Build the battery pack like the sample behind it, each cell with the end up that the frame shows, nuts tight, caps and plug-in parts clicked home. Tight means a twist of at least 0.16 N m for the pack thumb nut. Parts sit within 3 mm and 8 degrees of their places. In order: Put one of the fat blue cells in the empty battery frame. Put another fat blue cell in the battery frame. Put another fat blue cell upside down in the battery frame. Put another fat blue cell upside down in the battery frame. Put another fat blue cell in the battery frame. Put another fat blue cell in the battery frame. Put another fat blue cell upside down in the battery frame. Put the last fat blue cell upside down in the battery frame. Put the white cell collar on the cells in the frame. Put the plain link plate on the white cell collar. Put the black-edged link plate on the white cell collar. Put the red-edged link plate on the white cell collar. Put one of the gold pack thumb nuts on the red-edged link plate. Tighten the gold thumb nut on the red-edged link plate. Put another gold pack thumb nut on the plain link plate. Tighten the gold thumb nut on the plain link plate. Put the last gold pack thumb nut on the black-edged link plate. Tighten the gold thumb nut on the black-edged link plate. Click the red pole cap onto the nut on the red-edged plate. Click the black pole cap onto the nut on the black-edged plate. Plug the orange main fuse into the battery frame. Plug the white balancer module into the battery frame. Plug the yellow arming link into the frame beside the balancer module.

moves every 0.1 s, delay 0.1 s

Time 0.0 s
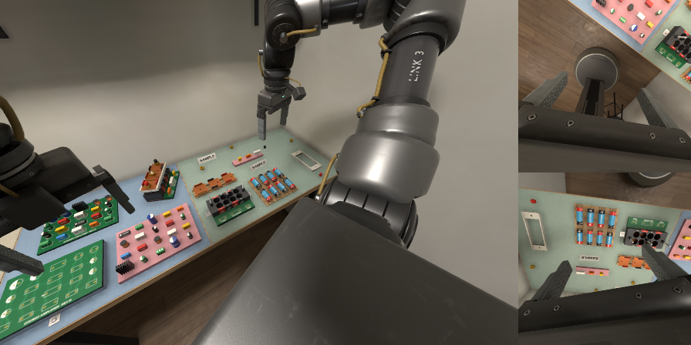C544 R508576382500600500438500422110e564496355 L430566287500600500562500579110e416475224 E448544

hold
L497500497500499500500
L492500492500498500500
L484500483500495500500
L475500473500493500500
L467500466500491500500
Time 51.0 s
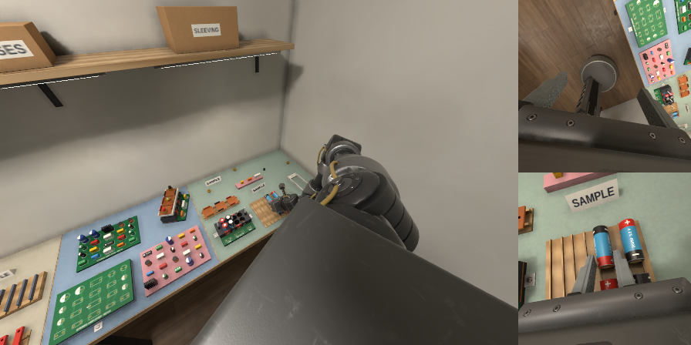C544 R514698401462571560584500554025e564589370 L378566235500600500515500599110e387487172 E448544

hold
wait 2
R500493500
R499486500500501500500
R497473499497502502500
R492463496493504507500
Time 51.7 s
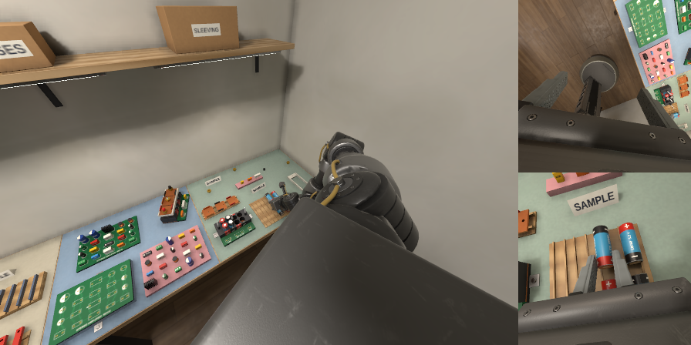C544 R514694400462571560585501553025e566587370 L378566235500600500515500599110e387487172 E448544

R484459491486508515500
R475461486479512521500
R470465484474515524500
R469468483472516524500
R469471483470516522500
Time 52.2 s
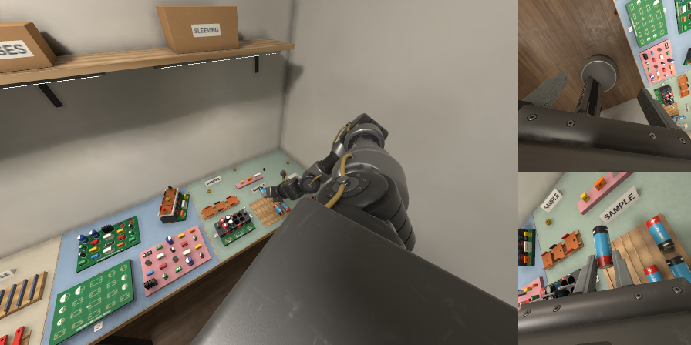C544 R502674395449574544586543528025e576572370 L378566235500600500515500599110e386487172 E448544

R469474483468516520500
R470477483467516517500
R470481482466516514500e493493505
R471486482464516510500e490496506
R470488482463516507500
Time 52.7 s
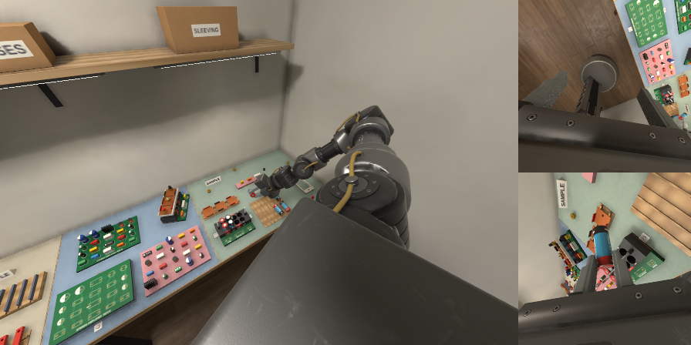C544 R486662386434573517567567470025e577567370 L378566235500600500515500599110e386487172 E448544

R472493482463517503500
R472495483464517500500
R472498482463516497500
R473501483464515496500
R477504486470513496500
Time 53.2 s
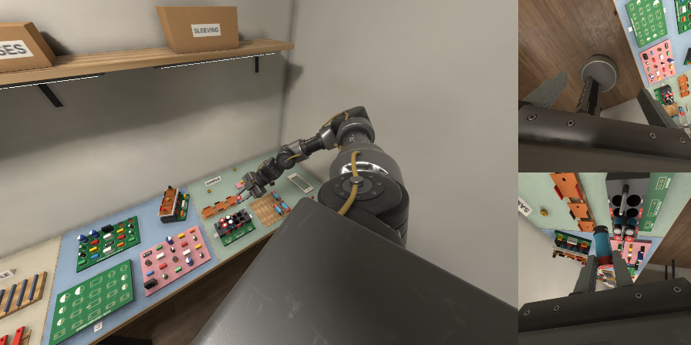C544 R472659376434574487548529417025e568568375 L378566235500600500515500599110e386487172 E448544

R482508488476510496500
R490513492485506498500
R496517497494503499500
R500517499e491507501
R500514499
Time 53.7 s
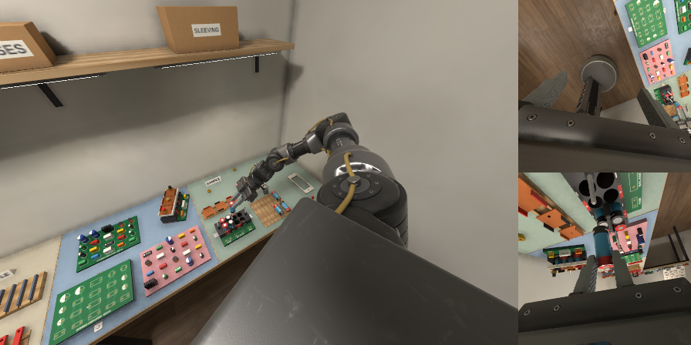C544 R465666372435571473538500407025e558575377 L378566235500600500515500599110e387487172 E448544

R500508500
hold
hold
hold
R501503500
R501508501
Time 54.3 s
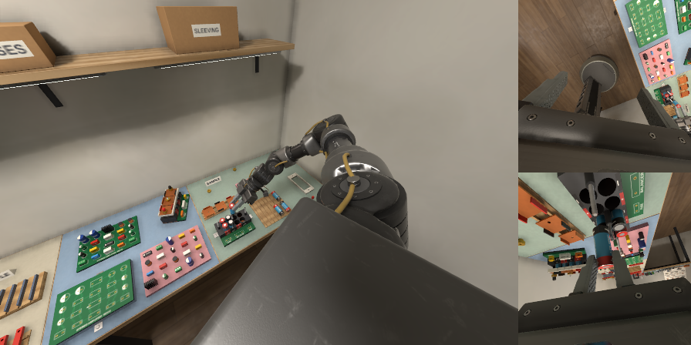C544 R465669372435571474538500407025e556576377 L378566235500600500515500599110e387487172 E448544

R500515500
R500520500
R500518500
R501514500
R500510500
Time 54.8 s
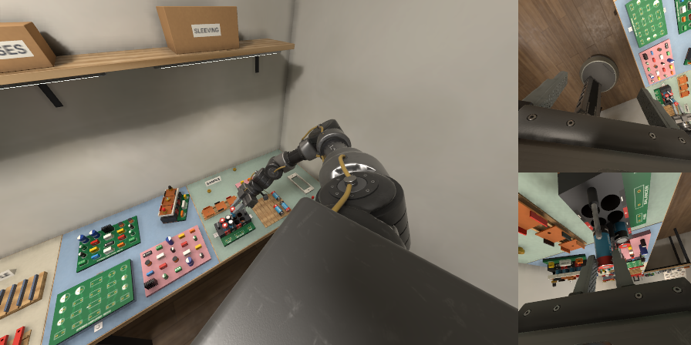C544 R465677372435571473538500407025e553581377 L378566235500600500515500599110e387487172 E448544

R500511499
R500514500
R501517500
R500517500
R500514500
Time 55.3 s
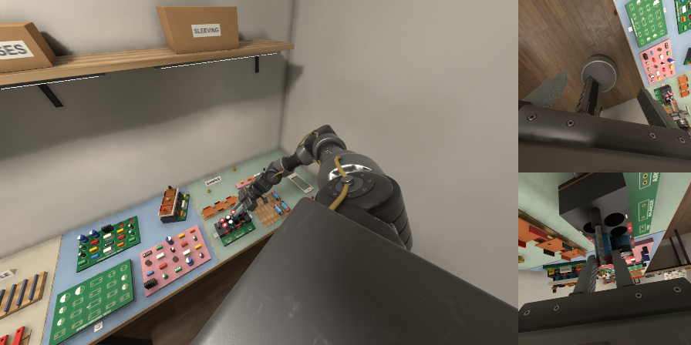C544 R465684372435571474538500407025e550585376 L378566235500600500515500599110e386487172 E448544

R501508500
hold
hold
R500499499
R500499499500500500510
R500500500500500500504
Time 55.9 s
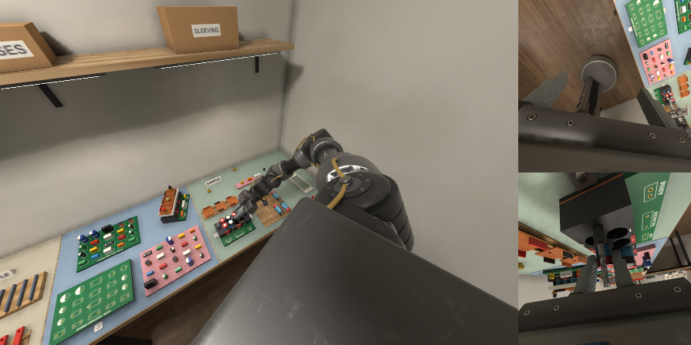C544 R465688372434571474538501407025e549588375 L378566235500600500515500599110e386487172 E448544

R500500500
hold
R500499499
R500494500
R500486500
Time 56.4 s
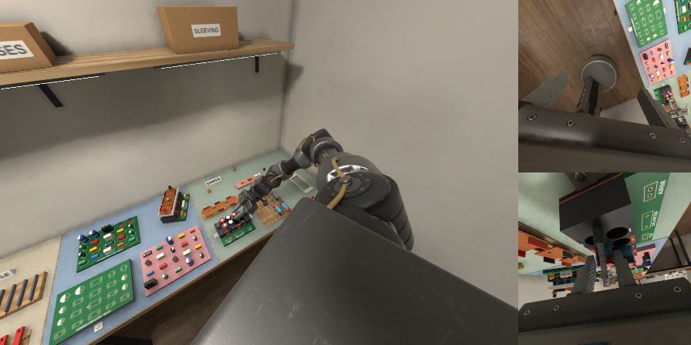C544 R465687372434571474538501407029e549588375 L378566235500600500515500599110e386487172 E448544

R500473501e509480505
R502463501502499500500
R512463503511495502500
R524471505521491504500
R534482508529487505500
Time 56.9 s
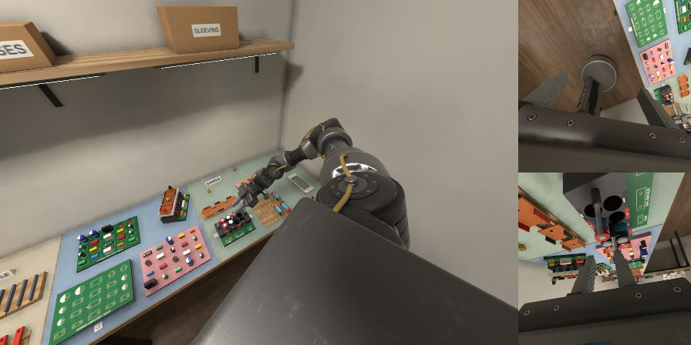C544 R467673373434572477540507409029e556578377 L378566235500600500515500599110e387487172 E448544

R538490510534485505506
R540496511537484503500
R540499511537484501500
R540503511536483498500
R542507511537483494500
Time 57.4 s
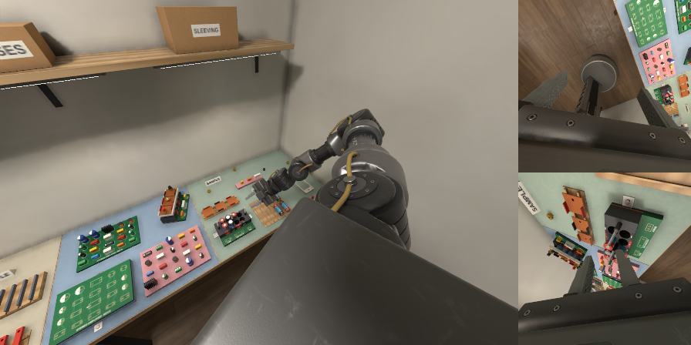C544 R486668378433574504559557442035e575569371 L378566235500600500515500599110e386487172 E448544

R542510510536484491500
R542513510535484488500
R543516511534483485500
R542519510532483482500
R543522510531483478500
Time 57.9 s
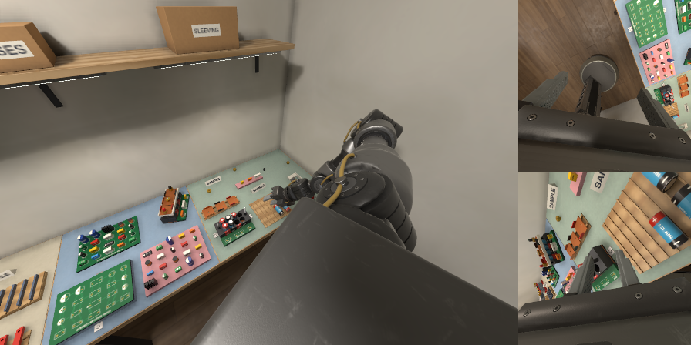C544 R509674383441574532579561504035e582568367 L378566235500600500515500599110e386487172 E448544

R542523510529484477500
R540523508526485477500
R535521507523487479500
R525515506517491484500
R516509504511494489500
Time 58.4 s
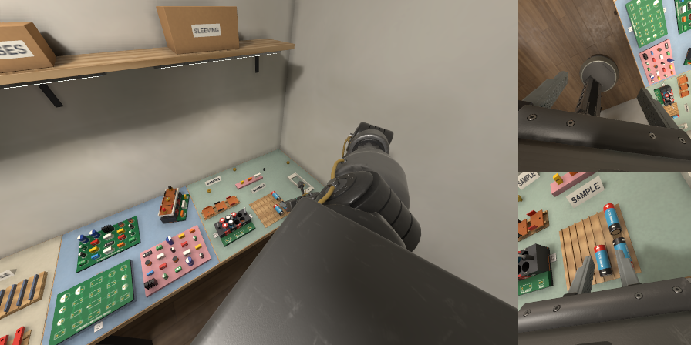C544 R530685388458572555586514548035e580578367 L378566235500600500515500599110e386487172 E448544

R507504502
hold
R500500500500500500500
hold
R500501500
R500505499
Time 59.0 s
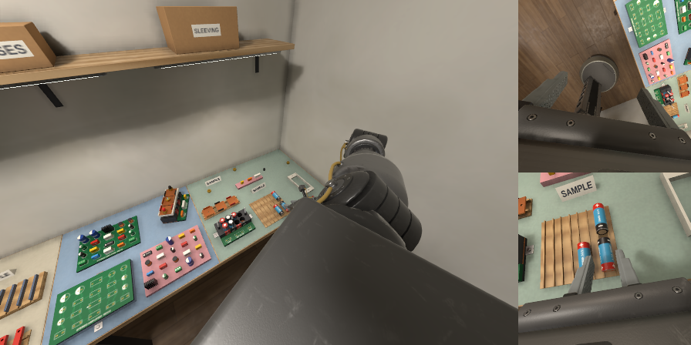C544 R535688389462571559584500554035e579581366 L378566235500600500515500599110e387487172 E448544

R499511499
R499516499500501500500
R499519500
R500516500
R500513499
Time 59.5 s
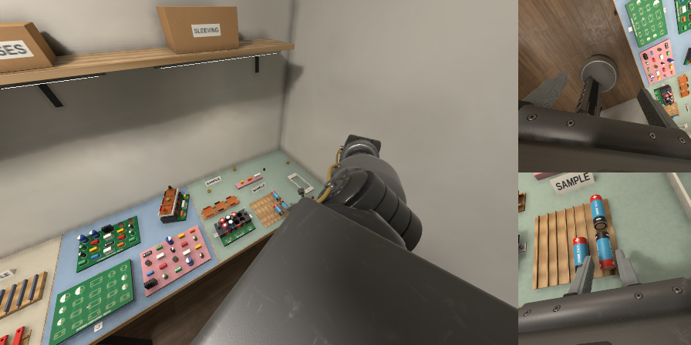C544 R534694389462571560585500553035e576587366 L378566235500600500515500599110e386487172 E448544

R500507499
hold
hold
R500500500500500500465
R500500500
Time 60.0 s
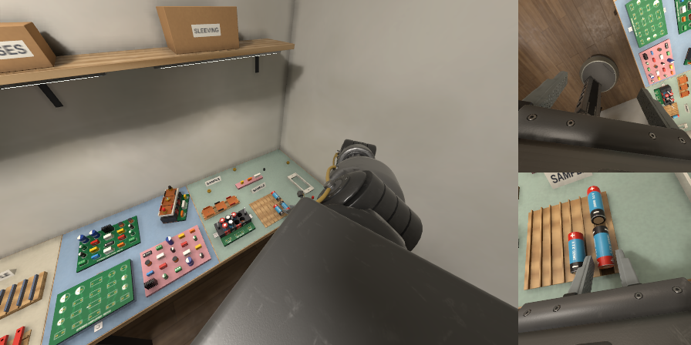C544 R534697389462571560585500553035e575590365 L378566235500600500515500599110e386487172 E448544

hold
hold
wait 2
R500494500
R499485500
R496472499498503503500
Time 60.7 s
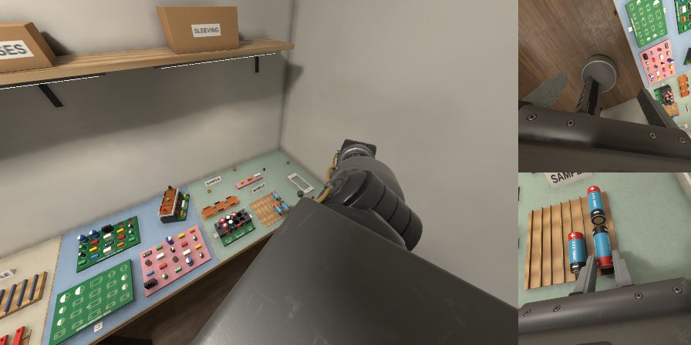C544 R534697389462571560585500553025e575589365 L378566235500600500515500599110e386487172 E448544

R491463496494506507500
R481461492488513515500
R471464490483520522500
R465468488480523526500
R465471488478524526500
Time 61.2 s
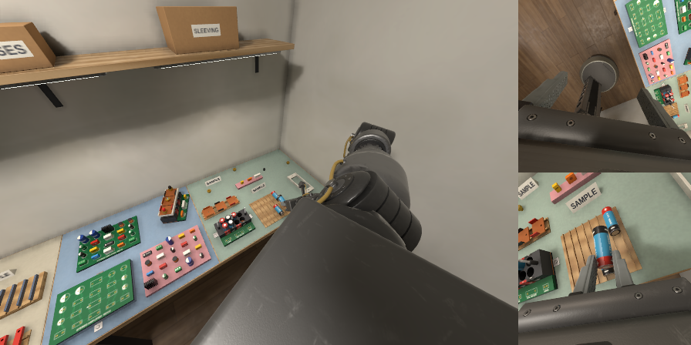C544 R527680386459572556590525535025e582575366 L378566235500600500515500599110e386487172 E448544

R465473488477524525500
R466476488477523523500
R465479487476524523500
R465481487475525523500
R466484487474524521500
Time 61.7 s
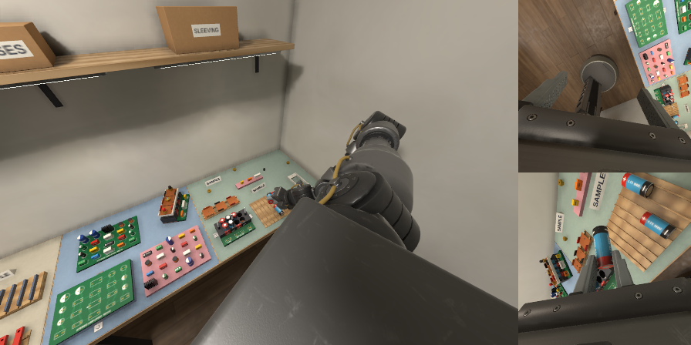C544 R508666380449573546572565477025e584568366 L378566235500600500515500599110e386487172 E448544

R465487488473524520500
R466490488473524519500
R466492487472524518500
R466495487471524517500
R466498487470524515500
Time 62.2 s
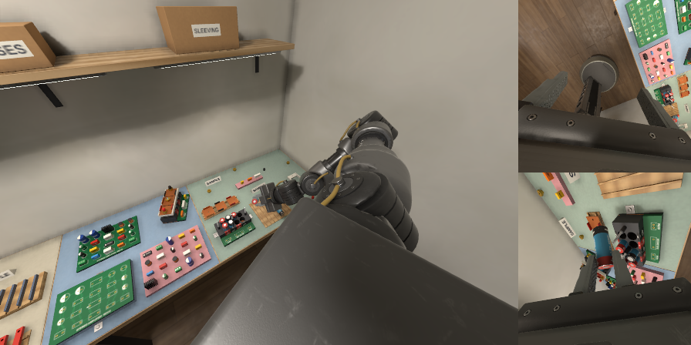C544 R490660373440572535525559423025e580570369 L378566235500600500515500599110e386487172 E448544

R466500487470524514500
R467501488471524514500e478510509
R472503490475520512500e478511507
R477506492480516509500
R487513494487509505500
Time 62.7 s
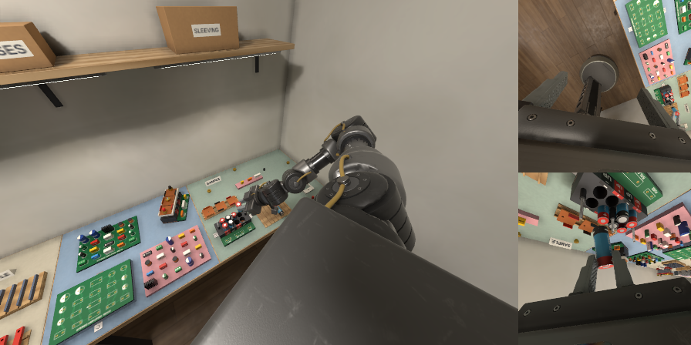C544 R473660367434571524478513403025e570576373 L378566235500600500515500599110e387487172 E448544

R495518497494504503500
R500518499
R501514500
R500507500
hold
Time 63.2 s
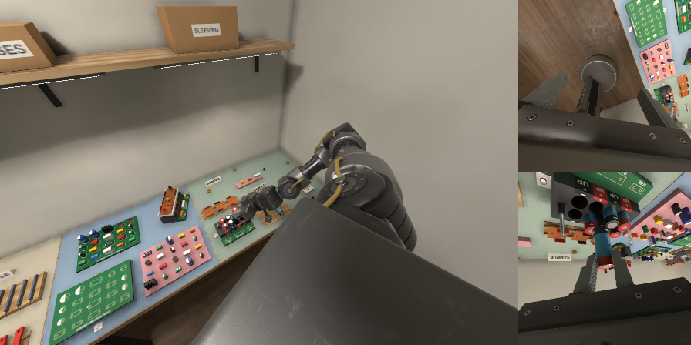C544 R469668366432570521469500405025e565582373 L378566235500600500515500599110e386487172 E448544

hold
hold
hold
hold
R500504500
R500508501
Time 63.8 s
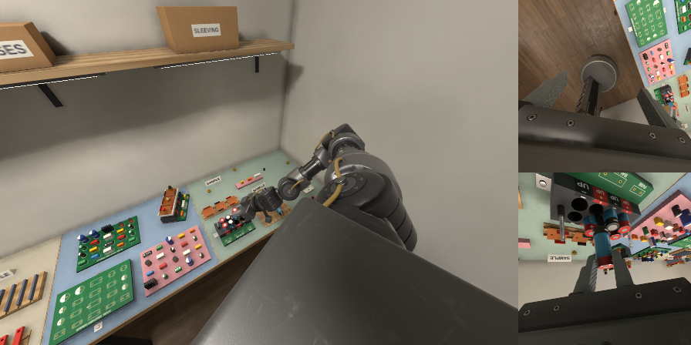C544 R469669365432570522469500405025e565582373 L378566235500600500515500599110e386487172 E448544

R500515500
R500519500
R500519499
R500514500
R501511500
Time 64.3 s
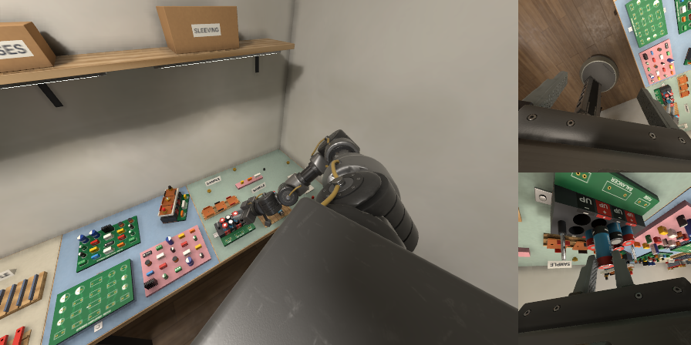C544 R469677365432570521470500405025e562587372 L378566235500600500515500599110e387487172 E448544

R501510500
R500514499
R500518499
R500517500
R500514500
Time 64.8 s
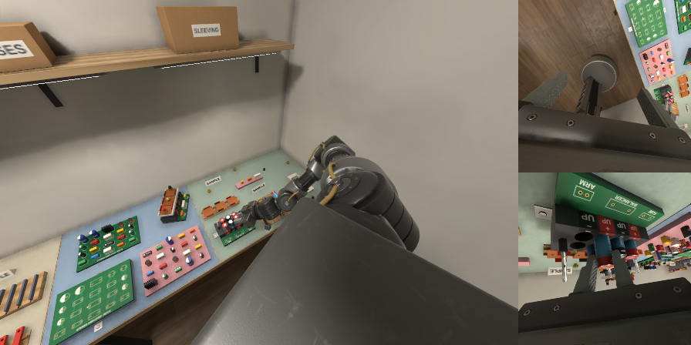C544 R469685366432570521469500405025e560592371 L378566235500600500515500599110e387487172 E448544

R500508500
hold
hold
R500499499500500500510
R500499500500500500504
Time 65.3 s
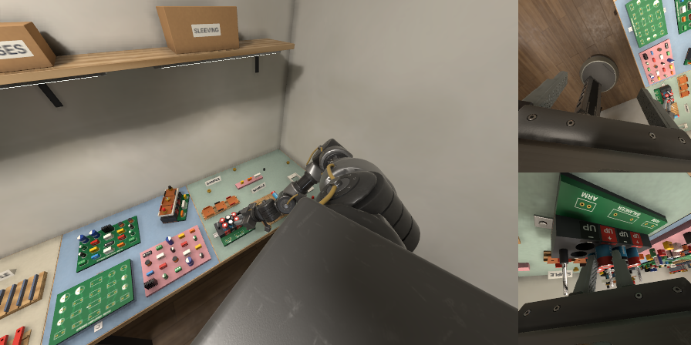C544 R469688366432571522469500405025e559594370 L378566235500600500515500599110e386487172 E448544

R500500500
hold
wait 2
R500499500
R500493500
R500485500e503489504
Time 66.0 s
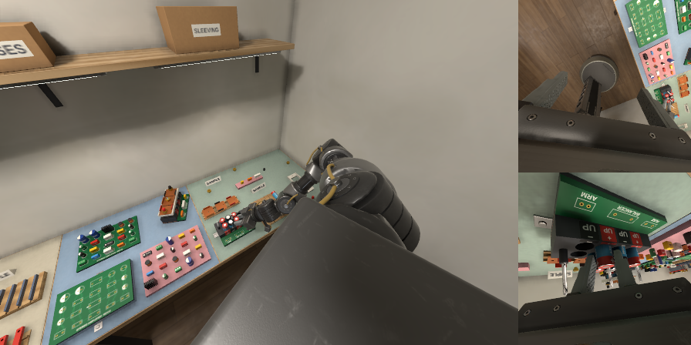C544 R469687365432571521469500405029e559594370 L378566235500600500515500599110e387487172 E448544

R500473500e507481506
R502463501502499499500e513475506
R510463503510492495500e518473504
R519470506519485491500e520475501
R526482508526479488500e520481498
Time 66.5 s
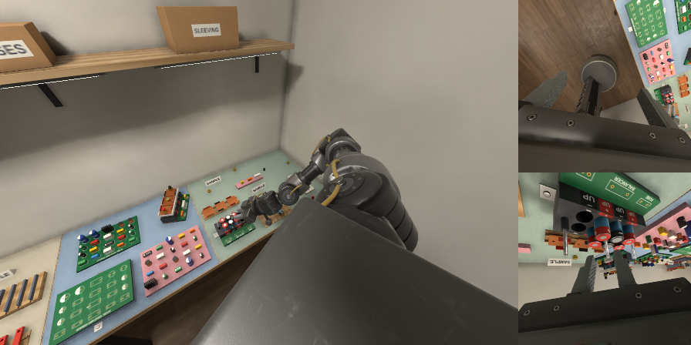C544 R471673366434571523473506404029e564584372 L378566235500600500515500599110e387487172 E448544

R528492509529477487500e517487497
R529496509530476486500
R528498510529476485506
R529501510529476484500
R530503510529475483500
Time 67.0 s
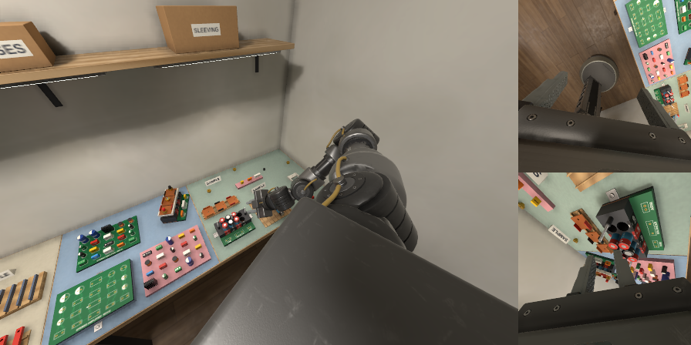C544 R485668371440573533519554418029e573577371 L378566235500600500515500599110e387487172 E448544

R529506509528476482500
R529509510527476481500
R529512509526476479500
R529514509525476478500
R530517509525475477500
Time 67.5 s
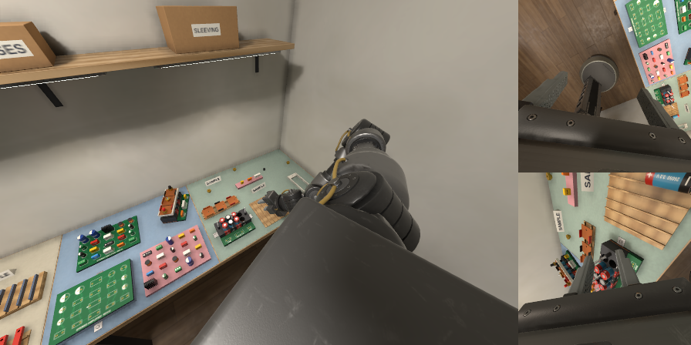C544 R501671376447572545567568470035e578576368 L378566235500600500515500599110e387487172 E448544

R530518509524476477500
R530519509523476476500e496510499
R529520509522476475500
R527520509520478476500
R525519507518480478500
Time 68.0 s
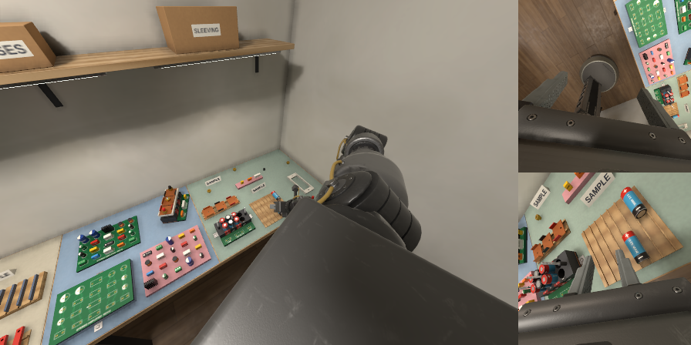C544 R517681381457572554590532529035e578580367 L378566235500600500515500599110e386487172 E448544

R518513505514485484500
R511508503509491490500
R505503502504496495500
R501501501
hold
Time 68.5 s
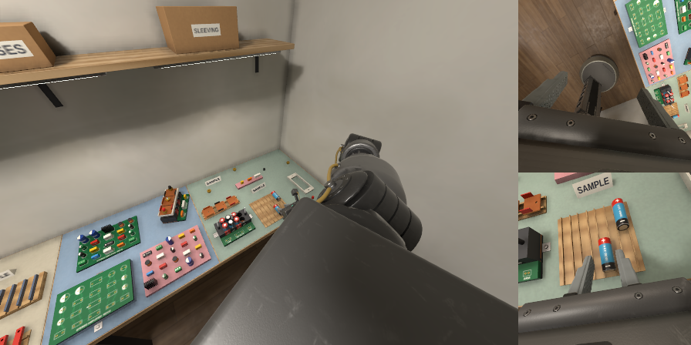C544 R525687383462571560584500554035e576585366 L378566235500600500515500599110e386487172 E448544

hold
R500505499
R500511499
R500517499
R500519500
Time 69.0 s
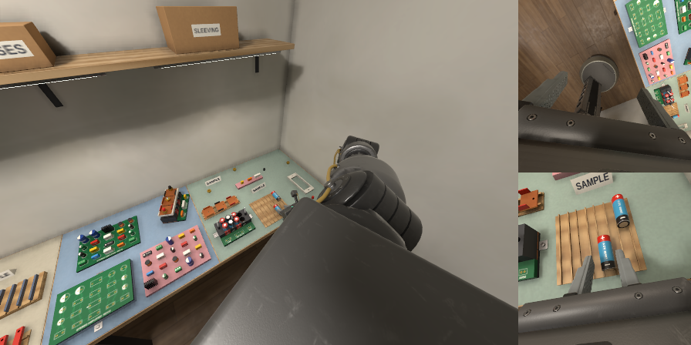C544 R525691383462571560585500553035e576587366 L378566235500600500515500599110e386487172 E448544

R499518500
R500513500
R501507500
hold
hold
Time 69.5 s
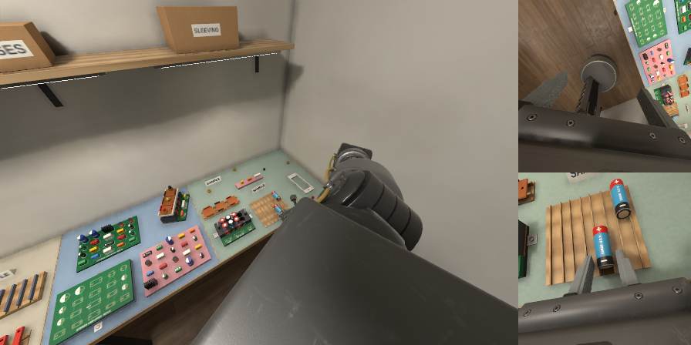C544 R525697383462571560585500553035e573593365 L378566235500600500515500599110e387487172 E448544

R499500500500501500465
hold
hold
hold
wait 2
R500492499
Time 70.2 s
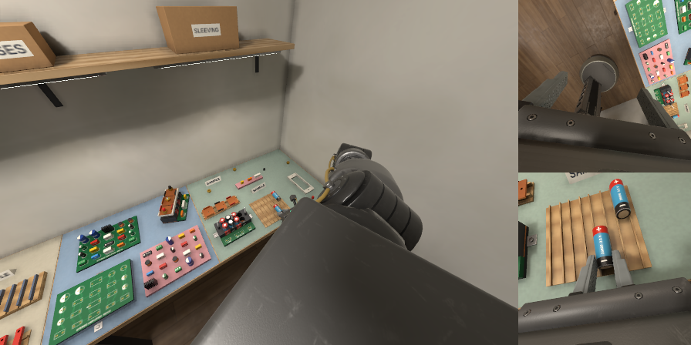C544 R525698383462571560585500553025e572593365 L378566235500600500515500599110e387487172 E448544

R500484499
R496470500497503504500
R490460499492507509500
R481458497485514517500
R473463496480520524500
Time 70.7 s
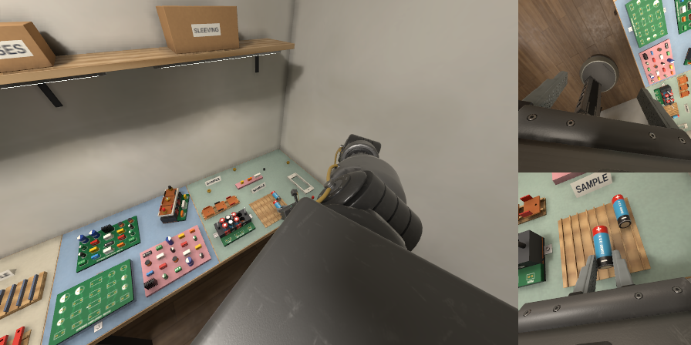C544 R523686383461572558587508548025e577584366 L378566235500600500515500599110e386487172 E448544

R468466497477523527500
R468469497475523527500
R469473496474523525500
R469476496473524524500
R468479496471524522500
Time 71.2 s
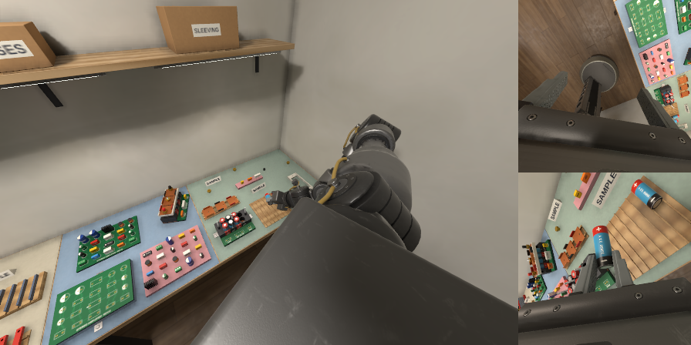C544 R508669381449573546581558499025e583570367 L378566235500600500515500599110e387487172 E448544

R469482495470523520500
R469485496469524519500
R470489496469524518500
R470492496468524516500e488501507
R470495495467524514500
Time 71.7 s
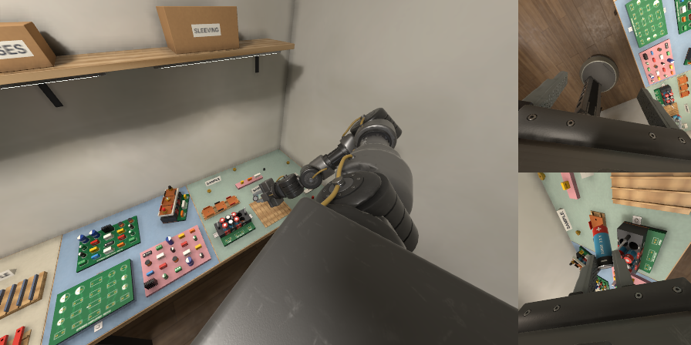C544 R491660379439573531542563435025e581567368 L378566235500600500515500599110e387487172 E448544

R469497496465524512500
R471501495466523510500
R473503496469521509500
R478506496474518508500
R486513498483512505500
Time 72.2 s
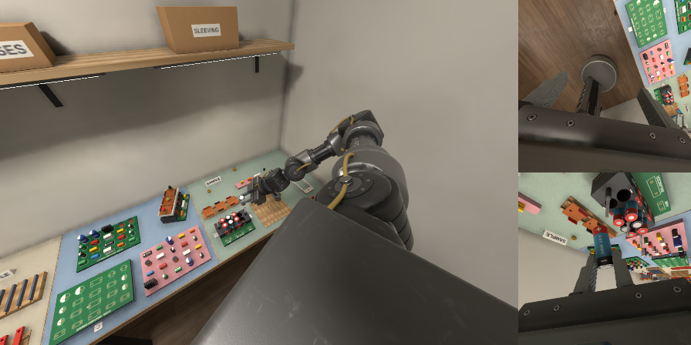C544 R476660376432572514498517401025e573571372 L378566235500600500515500599110e387487172 E448544

R494518499492506503500
R498518499
R500515500
R500508500
hold
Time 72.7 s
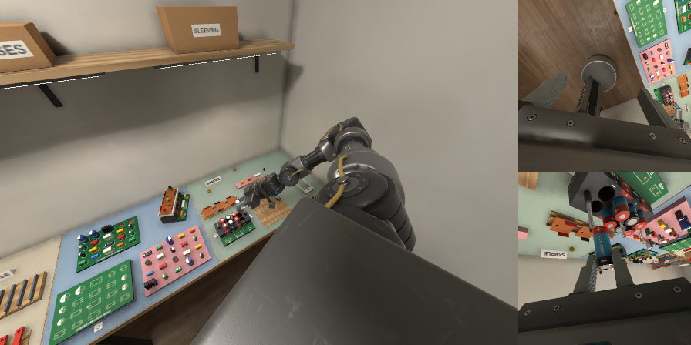C544 R471668376430570510486500401025e568577373 L378566235500600500515500599110e386487172 E448544

hold
hold
R501500500
R501502500
R501506500500500501500
R501511500
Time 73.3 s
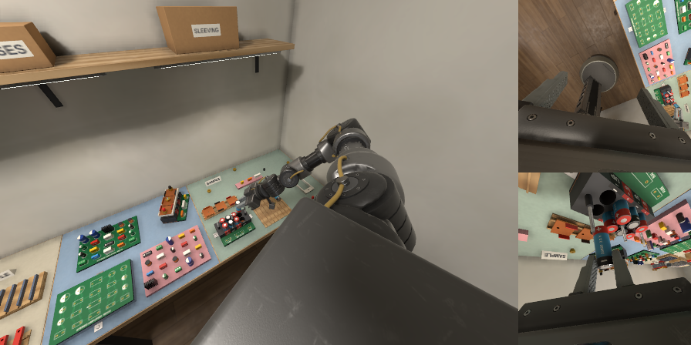C544 R472669376430570510486500401025e568578373 L378566235500600500515500599110e386487172 E448544

R501517499500500501500
R500518499
R501516499
R500513500
R501511500
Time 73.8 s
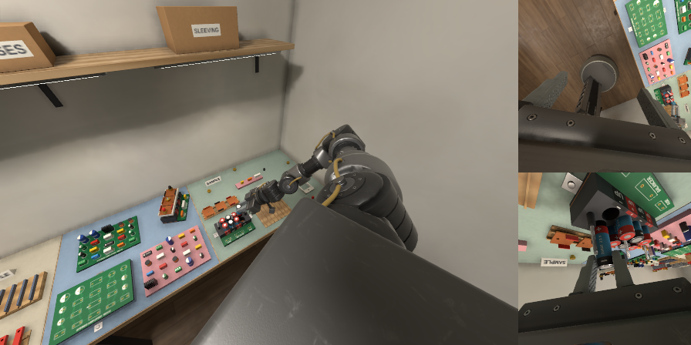C544 R472678376429570510486500401025e565583372 L378566235500600500515500599110e387487172 E448544

R500511500e493506501
R500515500e490508501
R500517500
R500517500
R500512500
